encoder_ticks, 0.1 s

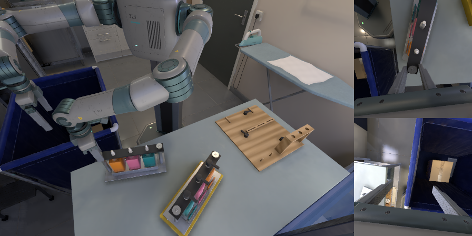R joints 85 57 -93 109 -95 84 -83, 565 -341 229, 0 0 -100, -70 -71 0, 128. L joints 88 7 -106 79 91 -73 -149, 637 -35 172, 0 0 -100, 65 76 0, 37. Torso joints 860. Base. Camera 865 381 789, -64 -20 -74, -30 95 1
3015,2699,985,3286,964,3000,1100,128,3046,2130,840,2943,3080,1213,352,37,860,0,0,2048

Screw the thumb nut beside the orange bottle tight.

3015,2699,985,3286,964,2999,1101,128,3051,2128,832,2941,3089,1218,746,37,861,0,0,2048
